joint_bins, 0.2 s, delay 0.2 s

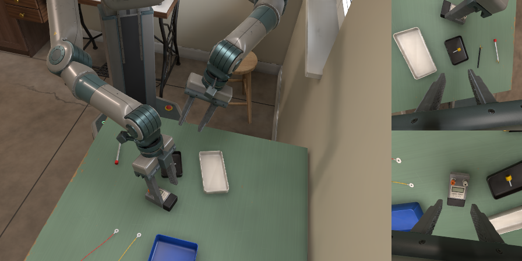R joints 67 10 -54 47 -125 81 169, 839 -112 69, 20 16 -97, -62 78 0, 66. L joints 87 20 -92 75 -79 74 26, 689 19 158, -7 -30 -95, -45 -85 29, 53. Torso joints 739. Camera 1346 -274 918, -61 29 -74, 36 93 6

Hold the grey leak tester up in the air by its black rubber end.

128 122 126 115 127 120 122 132 128 128 128 128 128 128 128 106 128
